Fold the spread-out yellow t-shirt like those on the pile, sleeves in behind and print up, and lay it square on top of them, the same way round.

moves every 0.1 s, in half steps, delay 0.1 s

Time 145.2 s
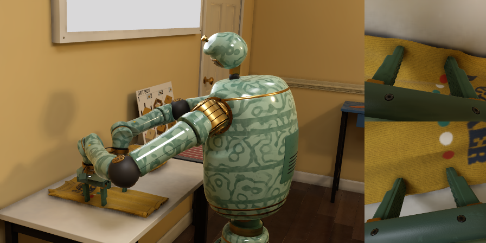C514 R444671663494599487409500541060e502600714 L430670631506599513409500541060e463614561

R500504500 L500502500
R500504500
R502506501 L502504501
hold
hold
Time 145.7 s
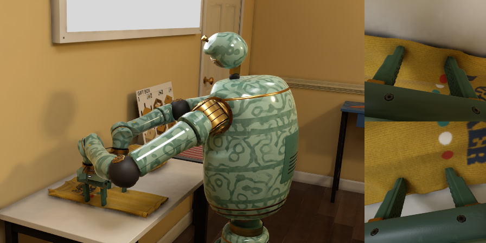C514 R444671663494599487409500541057e502600714 L430670631505599513409499541059e463614561

R500504500500500500503
R499504502500500500496 L498502499500500500493
R494504504 L495502502
R490504504500500500493 L491504505498500499495
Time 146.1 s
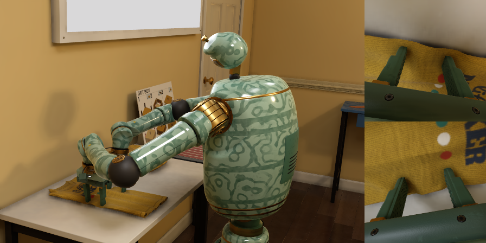C514 R444671663494599487409500541054e502600714 L429670631505599513409499541052e463614561

R490504504 L490504504
R492504503500500500496 L492502503500500500495
R495504502 L495504502
R495504502500500500493 L495504502500500500494
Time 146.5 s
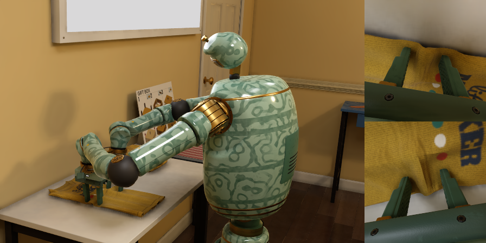C514 R442671664494599487409500541043e502600713 L428670632505599513409500541043e462614562

R492506503 L493502501
R492504503500500500496 L493504501501500498495
R494504504 L494504504
R494506504500500500493 L495502502500500500494
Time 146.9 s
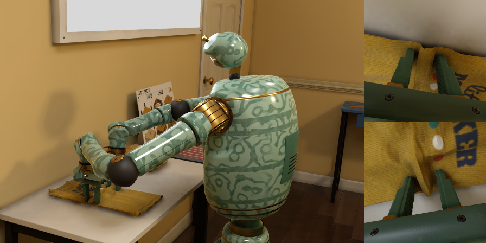C514 R441671664495599487409500541032e501600711 L427670632506599513409500541032e462614563

R492506503 L493504501
R494506504500500500495 L493504501500500500494
R492506503 L493504501
R493506501500500500494 L494504504500500500494
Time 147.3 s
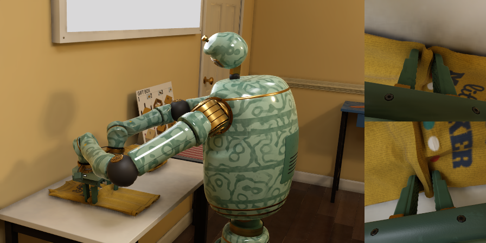C514 R440671665495599487409501541021e501600710 L425670633506599513409500541021e461615564

R492506503 L492504503
hold
L497504501
R497506501501500503494 L497504501500500500495
